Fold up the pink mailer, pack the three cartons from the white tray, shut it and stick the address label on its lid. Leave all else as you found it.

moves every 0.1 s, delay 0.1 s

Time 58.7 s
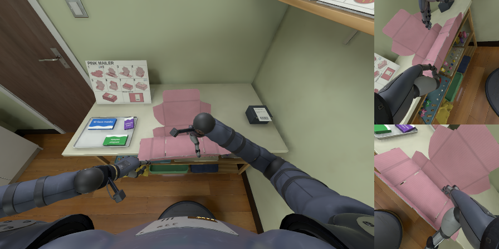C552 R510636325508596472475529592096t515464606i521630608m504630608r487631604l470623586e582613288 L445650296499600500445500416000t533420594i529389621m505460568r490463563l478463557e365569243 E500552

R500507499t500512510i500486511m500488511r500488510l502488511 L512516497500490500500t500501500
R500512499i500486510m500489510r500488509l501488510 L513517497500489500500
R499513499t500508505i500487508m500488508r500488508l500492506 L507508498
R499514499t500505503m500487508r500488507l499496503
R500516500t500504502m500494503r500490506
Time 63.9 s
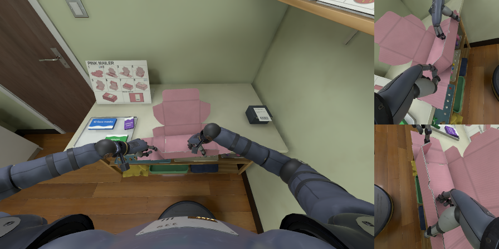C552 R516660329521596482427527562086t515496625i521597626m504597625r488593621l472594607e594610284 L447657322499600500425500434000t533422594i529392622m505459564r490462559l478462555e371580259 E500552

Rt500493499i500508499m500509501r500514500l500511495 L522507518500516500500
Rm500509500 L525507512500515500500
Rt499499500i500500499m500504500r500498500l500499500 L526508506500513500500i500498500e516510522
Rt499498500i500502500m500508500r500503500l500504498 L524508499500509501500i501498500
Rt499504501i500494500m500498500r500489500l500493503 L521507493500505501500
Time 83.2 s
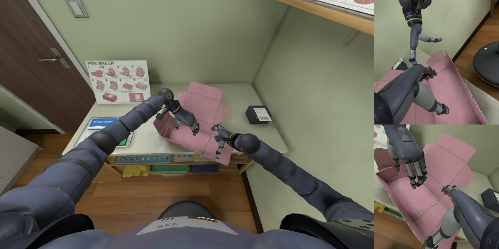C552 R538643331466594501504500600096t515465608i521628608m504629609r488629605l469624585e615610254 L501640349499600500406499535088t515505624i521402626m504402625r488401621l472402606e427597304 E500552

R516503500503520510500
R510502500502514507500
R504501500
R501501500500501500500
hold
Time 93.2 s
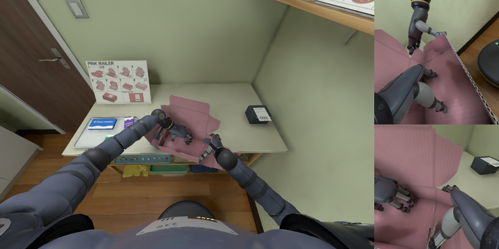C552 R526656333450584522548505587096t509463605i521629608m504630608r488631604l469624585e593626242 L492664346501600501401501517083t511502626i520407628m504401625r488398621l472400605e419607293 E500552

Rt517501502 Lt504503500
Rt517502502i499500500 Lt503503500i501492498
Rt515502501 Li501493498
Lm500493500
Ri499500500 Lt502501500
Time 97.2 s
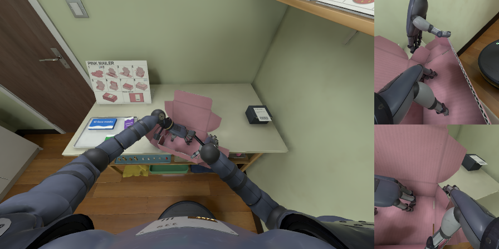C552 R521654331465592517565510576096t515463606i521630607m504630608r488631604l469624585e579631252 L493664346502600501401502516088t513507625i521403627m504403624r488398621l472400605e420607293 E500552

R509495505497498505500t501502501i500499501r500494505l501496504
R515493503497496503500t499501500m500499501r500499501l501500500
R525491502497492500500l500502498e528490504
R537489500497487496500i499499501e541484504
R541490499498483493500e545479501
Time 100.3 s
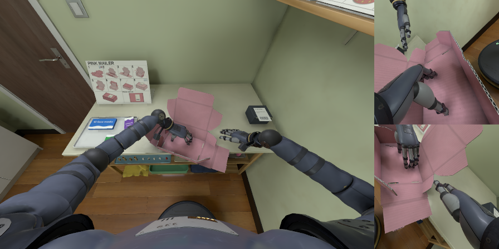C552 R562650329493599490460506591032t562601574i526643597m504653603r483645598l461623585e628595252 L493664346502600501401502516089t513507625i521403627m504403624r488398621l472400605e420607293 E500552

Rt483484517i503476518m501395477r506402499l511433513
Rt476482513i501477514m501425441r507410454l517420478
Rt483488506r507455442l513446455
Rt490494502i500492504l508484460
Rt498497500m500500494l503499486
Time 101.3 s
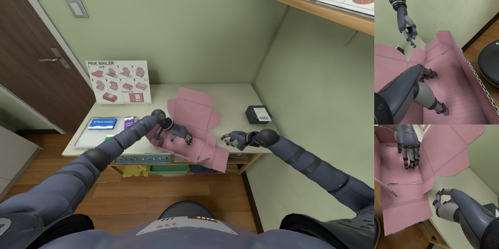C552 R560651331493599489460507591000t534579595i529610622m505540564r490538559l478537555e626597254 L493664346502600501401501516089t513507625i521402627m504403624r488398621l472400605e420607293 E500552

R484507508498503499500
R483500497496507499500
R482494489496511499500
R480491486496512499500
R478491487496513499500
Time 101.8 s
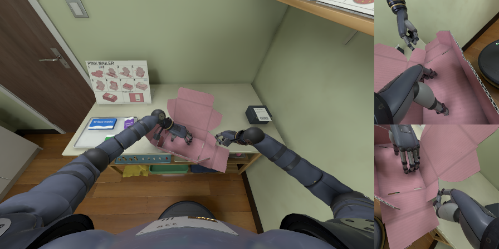C552 R550653331494599485470512594000t533578595i529610621m505540564r490538559l478537555e618605258 L493664346502600501401502516089t513507625i521402627m504403624r488398621l472400605e420607293 E500552

R476492489495513499500
R474494492496513499500
R472495495497512500500
R472498500498510500500
R472500505499506500500i501500500
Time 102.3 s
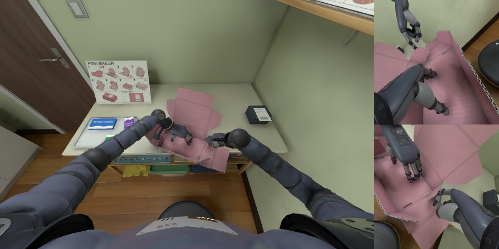C552 R537649326490598480494519598000t533578595i528610621m505540564r490538559l478537555e606615263 L493664346502600501401502516089t513507625i521402627m504403624r488398621l472400605e420607293 E500552

R474504509499503500500
R476509511e479506515
R480513513
R486515513500499500500
R490515513i501500499
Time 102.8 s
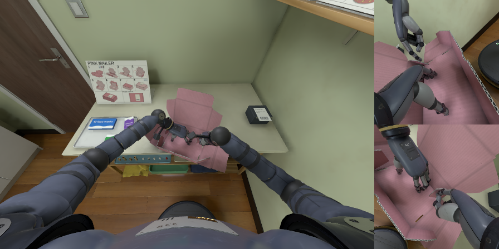C552 R523651330489597479500521598000t533578595i529609622m505540564r490538559l478537555e593619270 L493664346502600501401502516089t513507625i521401626m504403624r488398621l472400605e420607293 E500552

R492515514
R494512511i501501499
hold
R500502501
hold
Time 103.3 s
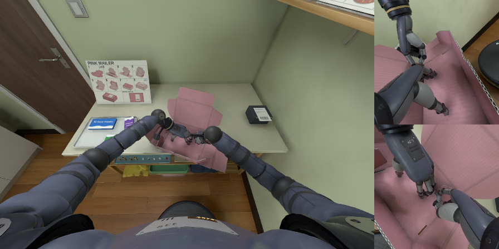C552 R519657335490597479499521598000t533578595i529609621m505540564r490538559l478537555e588621273 L493664346502600501401502516089t513507625i521401626m504403624r488398621l472400605e420607293 E500552

Ri500501500
Ri499501500
R503497499
R507491495i499500501
R510487491
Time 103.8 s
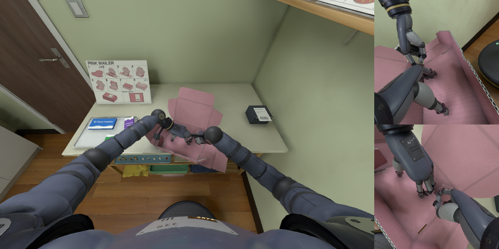C552 R520656334490597480499520598000t533578595i529609621m505540564r490538559l478537555e588621272 L493664346502600501401502516089t513507625i521401626m504403624r488398621l472400605e420607293 E500552

R511486490i500501500
R512486491
R514487493
R515490494
R517493494
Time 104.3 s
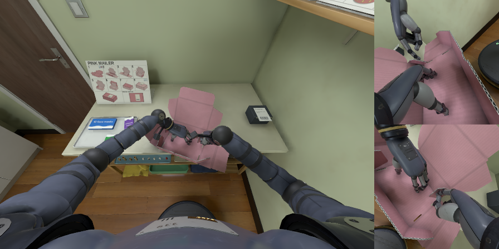C552 R526649329489597480500520598000t533578595i529610622m505540564r490538559l478537555e595619270 L493664346502600501401502516089t513507625i521401626m504403624r488398621l472400605e420607293 E500552

R518497494
R519500495
R519498498501502501500
R517491500503506504500
R509487502505511508500
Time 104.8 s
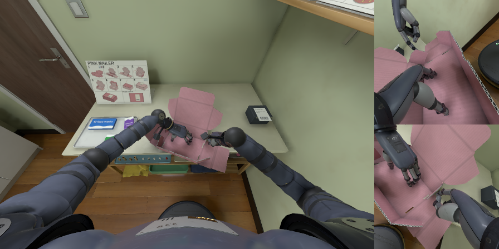C552 R536646326488597481502519598000t533578595i529610621m505540564r490538559l478537555e603616264 L493664346502600501401502516089t513507625i521401626m504403624r488398621l472400605e420607293 E500552

R499487504506516511500
R489492506506518512500e490510489
R481498508505519512500
R476503508504519512500
R475504508504519512500
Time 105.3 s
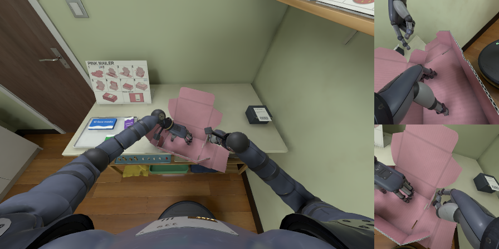C552 R530642330464593499529512595000t533578595i529610621m505540564r490538559l478537555e601620258 L493664346502600501401502516089t513507624i521401626m504403624r488398621l472400605e420607293 E500552

R475504508505519512500
R475503508505519512500
R481503506504515509500
R491502503502507504500
hold
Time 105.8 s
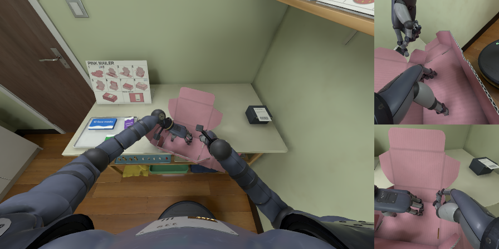C552 R518643334449584520555514583000t533578595i529610621m505540564r490538559l478537555e584629251 L493664346502600501401502516090t513507625i521401626m504403624r488398621l472400605e420607293 E500552

hold
hold
hold
Rt500498503
Rt500479520i498506496m500501513r500499505l500500501
Rt495441532i495512492m500520540r499505531l501498514
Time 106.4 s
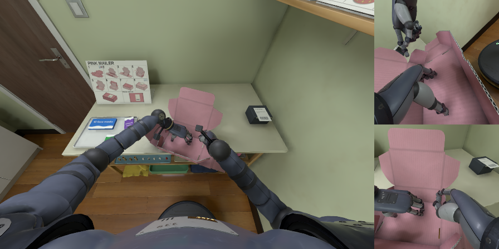C552 R518643334449584520555514582000t533576597i529611621m505540565r490538559l478537555e583630251 L493664346502600501401502516090t513507624i521401626m504403624r488398621l472400605e420607293 E500552

Rt487407517i493515490m499560549r496540554l497516543
Rt484414494i495512490m499580529r495582541l493561545
Rt488446483i497508493m499563504r498578514l490584514
Rt495475484m499530493r501551490l492567484
R500501502m500514494r502522490l498530480
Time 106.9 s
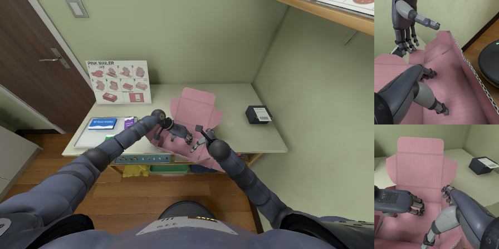C552 R518643334449584520555513582096t516470612i521629608m504621613r486616612l470607599e583630251 L493664346502600501401502516090t513507625i521401626m504403624r488398621l472400605e420607293 E500552

Rt499496496r501510494l501510490
hold
Rr500501499
Rt499500499
Rt500500499
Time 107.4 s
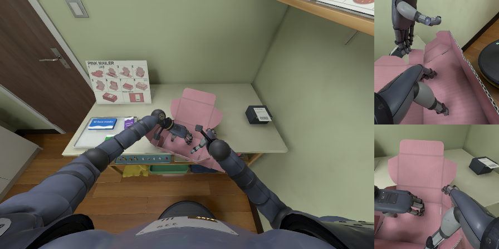C552 R518643334449584520555513582096t515464606i521630607m504630609r488631604l469625584e583630251 L493664346502600501401502516090t513507625i521401626m504403624r488398621l472400605e420607293 E500552

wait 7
R507497508497500497500
R513496515495499493500
R515505517496499494500
R513515515497500497500e507496508
R507516507e505498501
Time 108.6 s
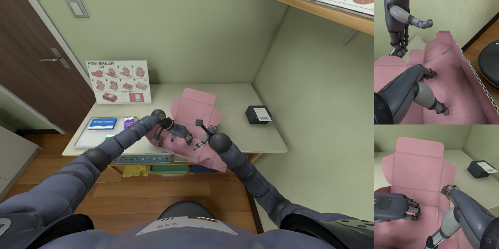C552 R522643338455588515555514582096t515464606i521630607m504630608r488631604l469625583e583628257 L493664346502600501401502516090t513507625i521401626m504403624r488398621l472400605e420607293 E500552

R500513499500500499500e501501496
R498510495e499502494
R497506495e499502494
R497504494e499501495
R496502494
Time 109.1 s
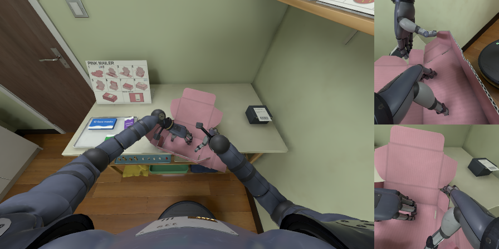C552 R523649338457589515555513582096t515464606i521630607m504630608r488631604l469625583e584628255 L493664346502600501401502516090t513507625i521401626m504403624r488398621l472400605e420607293 E500552

R495500493
R493500492501501499500
R492500491
R492500490501500499500
R493501491
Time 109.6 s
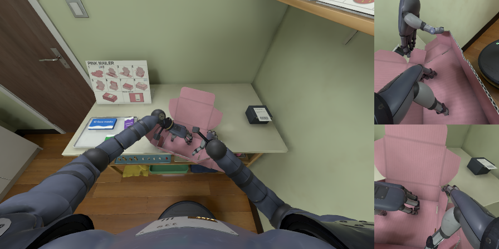C552 R520649334458589516556512582096t515464606i521630607m504631608r488631604l469625583e582629253 L493664346502600501401502516090t513507625i521401626m504403624r488398621l472400605e420607293 E500552

R494502491
R493502491500500500500i500499501
R493503492
R494503493
R495504493m500499500
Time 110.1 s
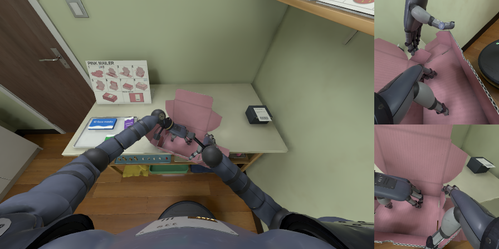C552 R516649328459589517556510582096t515464606i522630607m504631608r488631604l469625583e580631250 L493664346502600501401502516090t513507625i521401626m504403624r488398621l472400605e420607293 E500552

R496504493i499499500
R496504494
R498503497
hold
Ri499500500
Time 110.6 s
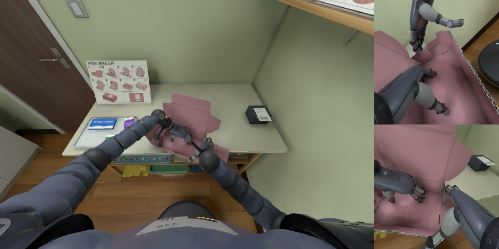C552 R513651325459589517556510582096t515464606i522629607m504631608r488631604l469625583e579631247 L493664346502600501401502516090t513507625i521401626m504403624r488398621l472400605e420607293 E500552

hold
R500501501500500500500
R500503501502500499500i498501500m501498501
R500505500504500498500
R501507500504500497500
R501507500504500497500e504499498
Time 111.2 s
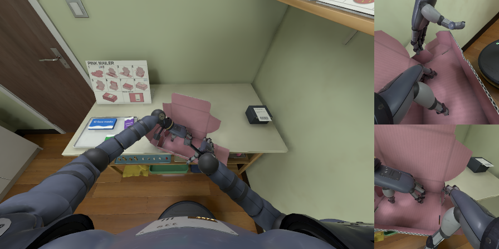C552 R513652325461590521556505582096t515464606i521630607m504631608r488631604l469625583e579631246 L493664346502600501401502516090t513507625i521401626m504403624r488398621l472400605e420607293 E500552

R500507500504500497500i499500499
R500507501504500497500
R497507503503503498500
R495506505502506499500
R493504506501508499500
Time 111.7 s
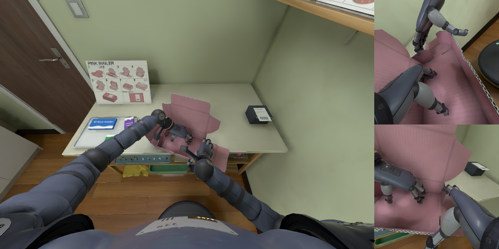C552 R513655325467590529559496581096t515464606i522630607m504630608r488631604l469625583e579632245 L493664346502600501401501516090t513507625i521401626m504403624r488398621l472400605e420607293 E500552

R493503506501510499500i498500500
R493503507501509499500t500500501
R493503507500508500500i497500500
R494503506500508500500m501499502
R495502506500507500500
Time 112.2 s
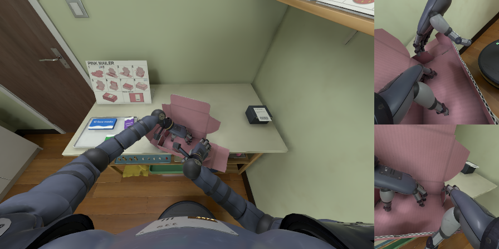C552 R509656328474590536571492570096t515463606i522630607m504630608r488631604l469625583e568633245 L493664346502600501401501516090t513507625i521401626m504403624r488398621l472400605e420607293 E500552

R497502505500504500500
hold
Rm502499501
hold
Ri497501500 L499509498499501503500
R501502502499501501500 L497505500499505503500t502502500i500497499m500493501r500499500l500498499
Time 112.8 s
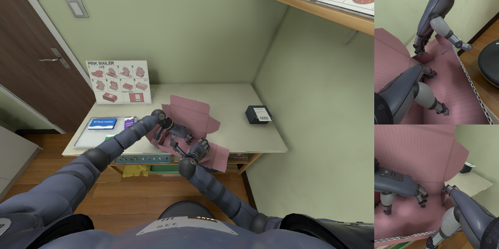C552 R508656329476589538574491567096t515463606i521629607m503631609r488631604l469625583e564634246 L493664346502600501401501516090t513506625i521401626m504403624r488398621l472400605e420607293 E500552

R500503503499502501500m503498500 L494500503499509502500t502504499i500495499m500493501r500497500l500497498
R500504504499503500500t501501499i497500499 L493496504499510502500t501506498i500494498m501493500r500496500l500496498
L494489505500509502500t500496500i500501500m501505500r500505500l500504502
R499502501 L495474503500506501500t499493501i500507501m500506500r500506500
R500502501 L497461500500504500500t499492501e489484509
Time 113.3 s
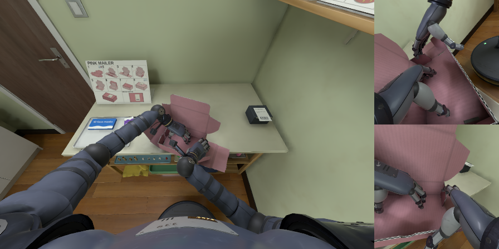C552 R508657329478590538576491564096t515464606i521630607m504631607r488631604l469625583e562634246 L490660347500600500405500531094t515507624i521398625m504399625r488399622l473401605e421604295 E500552

Rt501500500 L497454499t500495500i500504500m500505500r500505500l500502501
L495454499499500500500t500496500i500506499m500509500r500509500l500504502
L485461503499498499500t500496500i500508500m500505500r500505500l500504502
L474471506499496498500t500495500i500504500m500505500r500505500l500504502
Rm502498502 L462481510499494497500i500503500m500504500r500504500
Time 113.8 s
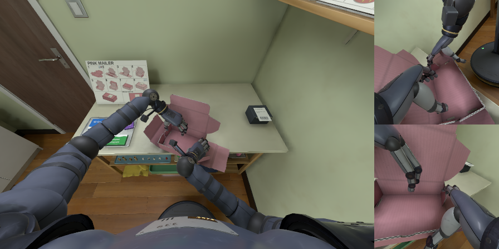C552 R508657330478590538576491564096t516464606i521630607m504631607r488631604l469625583e561634246 L484637348501600500405501531075t515499625i521410626m504408625r488408622l473408608e414596299 E500552

L454487513498493496500i500501500m500501500
Rt499500500 L452489514498493496500t500487500i500507500m500503500
L452490514499493496500t500496500i500502500m500502500
Rm503497502 L452491514499493496500t500488500i500506500m500505500
Rt500499501 L453493513499492495500t500508500i500495500m500498500r500498500l500498499
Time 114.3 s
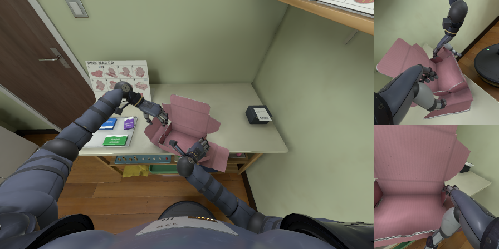C552 R508657330478590538576491564096t515464606i521630607m504631608r488631604l469625583e561634246 L460630354509600499402509518060t515489625i521415626m504413625r488411622l473409609e401592293 E500552

Rt500499500 L461498511499490494500
L469505509500489492500m500496500e486499487
Rt498500500 L475510507500488491500
Ri496501500 L477512506500487491500t500497500i500503500m500504500r500504500l500504501
Ri496501499 L481516505500488490500
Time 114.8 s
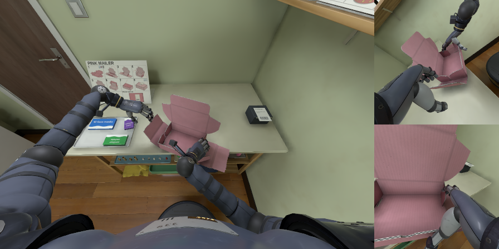C552 R508657330478590538576491564096t514463606i521630607m504631608r488631604l469625584e562634246 L442631360523597501403523498071t515496625i521410626m504410625r488410622l473408608e393591287 E500552

Ri496501499 L485522505501489490500t500496500i500503500
Rt499500499 L497534502501493490500t500493500i500503500m500502500
Rt500500499 L507541499501498490500t500499500i500501500m500501500
L507529498501500494500t500494500i500503500m500502500
Rt502500499 Lt500502500i500499500m500499500
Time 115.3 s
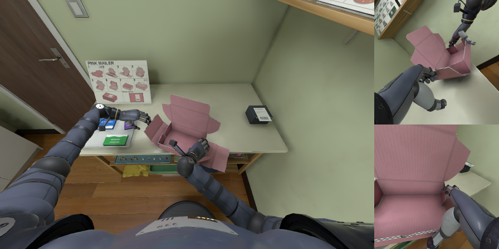C552 R508657330478590538576491564096t513463605i521630607m504631608r488631604l469625584e562634246 L439647361541591506410541486060t515490625i521415626m504415625r488414622l473412609e396600281 E500552

Li500499500m500499500
Rt502500500 L500500500
hold
L502500500t500502500i500499500m500499500
Rt501500499 L511496499500503498500
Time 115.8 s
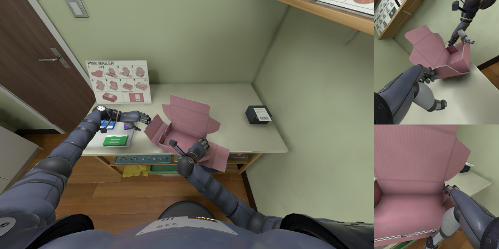C552 R508657330478590538576491564096t515463605i521630607m504631608r488631604l469625584e561634246 L439648361541591506410541486062t515491625i521415626m504415625r488414622l473412609e396601281 E500552

L520493499500507496500
Rt500500499 L525491499500508495500
L526492498500508495500t500502500i500498500m500498500r500498500l500499500
L525493497500509494500
Rt501498498m503496502 L525495497500510494500m500499500
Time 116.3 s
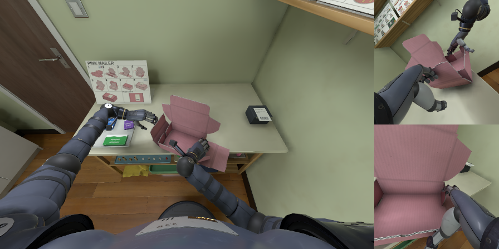C552 R508657330478590538576491564096t515464606i521630607m504631608r488631604l469625584e561634246 L451644359549587501413549498065t515493625i521414626m504413625r488413622l473411609e401602285 E500552

Ri495501498 L526497496500511493500l500499500
L526500495499512493500t500497500i500502500m500504500r500504500l500504500
L525503496498513492500i500503500m500505500
L525505496499513492500t500497500i500503500m500505500r500505500l500505500
Rt500499500 L524507496499511495500t500497500i500503500
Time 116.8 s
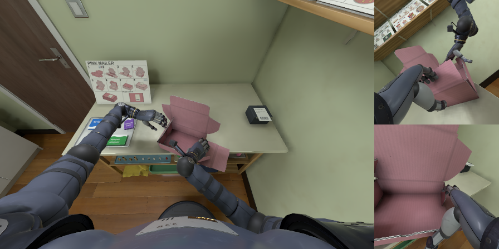C552 R508657330478590538576491564096t515463605i521629607m504630608r488631604l469625584e562634246 L465643357559579487422561516060t515492625i521417626m504416625r488415622l473415609e413602294 E500552

Rt500500501 L521509496500510500500t500497500r500502500
L517508496502509507500t500500499
Rt499501501 L513507497504506512500t500495500i500503500m500502500
L507504499503503509500t501489499i500505499m500504499e495498499
L502502499t500499500i501498500m499500500
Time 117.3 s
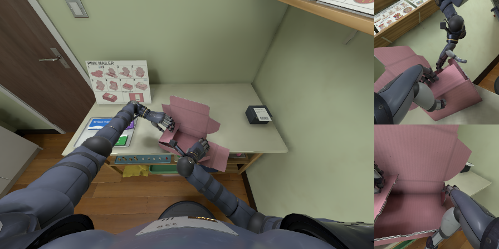C552 R508657330478590538576491564096t514463606i521629607m504630608r488631604l469625583e561634246 L474647354550584481421554530052t515487624i520421626m504419625r488418622l473416609e423600300 E500552

Rt501500500 L500501500m500499500
Ri496502499 Lt500503500i501496500m500498501
R500501500500501501500 Li500499500m500498501
R500501501 Lm500498501
R499501501500502500500i496502498
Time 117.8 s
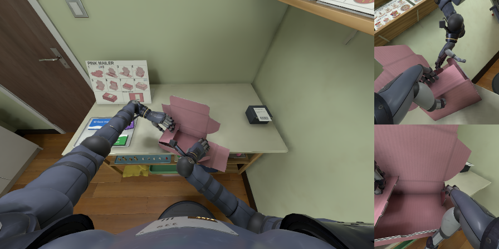C552 R508657330478590539577491564096t515464606i521630607m504630608r488631604l469625583e561634246 L474647354549585481421553530054t515488624i521418625m504419625r488418622l473416609e422599301 E500552

R499502502500503500500 Li500501500
R499502502501503500500
R499501502501503500500m503497503 Lm500498500
R499501502500503500500 L501501500500500501500
R499501502
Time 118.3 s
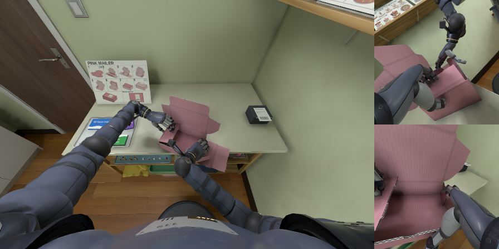C552 R507657331481589541579490560096t515464606i521629607m504631608r488631604l469625583e559634246 L474647354549585481421553530055t515488624i521419626m504418625r488418622l473416609e422599300 E500552

hold
R500501501500500500500 Lm500500501
hold
Rm504496502 L500501501501500501500t500498500i500502500m500503500r500503500l500502500
R501500502t501500499 L501504501502500504500t500494500i500503500m500501500
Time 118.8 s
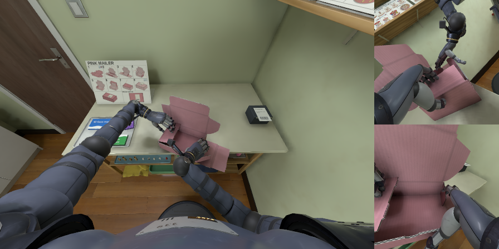C552 R507658331482589541580489559096t515464606i521629607m504631609r488631604l469625583e558634247 L474647354549585481420552530055t515488624i521419626m504418626r488418622l473416609e422599300 E500552

Rm504496501 L502507502503500507500t501487499i500507499m500504499r500503500l500503500
Ri495503497 L502509502503500508500t501480497i499510499m500506499r500505500l500505500
L502509501503500507500t500489498i499506499m500504499
R500500501t501501501 L503509500502500506500t500497500i500504500m500503500r500506500l500506500
R500500501 L503509500502500506500t500501500
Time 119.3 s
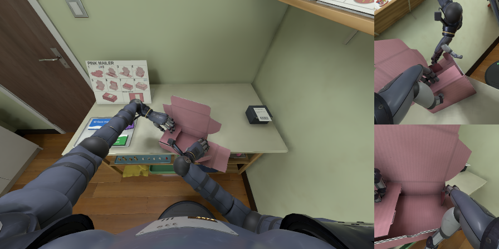C552 R507658331482589541580489559096t515463605i521630607m504630608r488631604l469625583e558634247 L474651355538591486415541532036t515475623i521425625m504422625r488425622l473423609e421599300 E500552

L503508500502500505500t500499500i500504500m500503500r500504500l500504500
L501507500502500505500t500497500r500503500
Rt500501501 L500507500502500505500i500501500m500502500r500501500l500502500
Ri496503498 L500508500502500505500t501496500i500502500m500502500r500501500l500502500
L500508500501500505500m500502500l500502500
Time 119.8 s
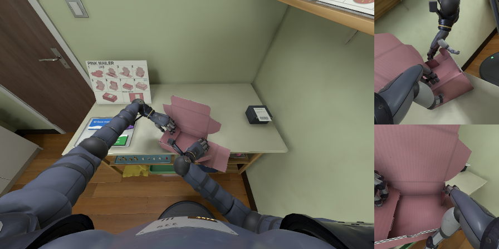C552 R507657331481589541580490559096t515464606i521630607m504630608r488631604l469625584e558634247 L474654356530595489411531534033t515475623i521428625m504426625r488429622l473428609e420600299 E500552

L500507500502500506500i500503500m500502500l500502500
L500507500502500506500t500497500m500502500r500501500l500502500
L499507501502500506500
Rm504496502 L498506501502500506500t500497499i500503500l500502500
Ri496502497 L498505501502499507500m500502500r500502500
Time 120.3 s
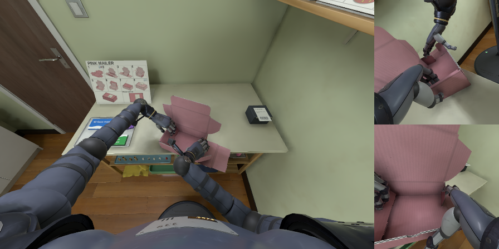C552 R507657331481589541580490559096t515464606i521630607m504630608r488631604l469625584e558634247 L473656356520598493409521535028t516472623i521429625m504428625r488429622l473431609e419600299 E500552

L498505501502499507500t500497499i500504499r500501500
L498504501502500507500t500497500i500504499m500502500
L498503501502500507500t500496500i500504500m500502500r500501500
L498503501503500507500t500495499i500505500m500502500l500501500
Rt501500501m504496503 L497504501503500507500t500494499i500506500m500503500r500501500l500502500
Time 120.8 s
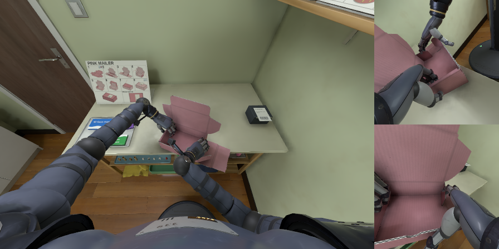C552 R507657331481589541580490559096t515464606i521630607m504630608r488631604l469625583e558634247 L472658356508600497407508535021t516468623i521432625m504430625r488431621l473432609e418599299 E500552

L497503501502500506500t500494499i500507499m500504500r500502500l500503500
Ri496503498 L497503501501500504500t501492498i500508498m500504499
L498504501501500502500t501490497i499509498m500505499l500502500
Rt499500500 Lt501488496i499509498r500502500l500502500
Rt499500499 Lt501487496i499509498
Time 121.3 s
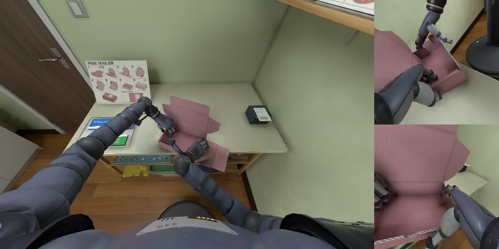C552 R507657331482589541580489559096t516464607i521629607m504630609r488631604l469625584e558634247 L472658357501600501407501536019t516467623i521434625m504433625r488432622l473435609e417598299 E500552

Rm504497502 Lt501486495i500510497
Lt501485495i500511497m500505499r500503499
L497503501t502484494
Rm505496501 L497502501
Ri495504497 L497501501t502482494i499512497m500506499
Lt502481493m500506498
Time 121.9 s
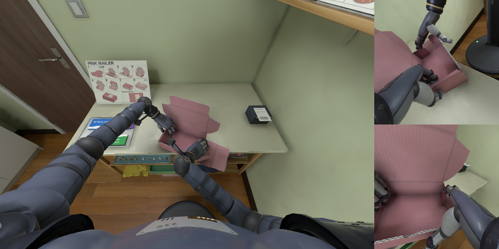C552 R507657331482589541580489559096t515464606i522629607m504630608r488631604l469625583e558634247 L472658357501600501407501536018t516466623i521434625m504433625r488433621l473436609e417598299 E500552

L497500501500500501500t502479492i499514496m500507498l500501500
Ri495503496m504496502 L497499501t502478492i500515496
L498498501t503477491m501508498l500501500
Lt503476490i500516495
Lt503474489i499517494m501509497l500502500
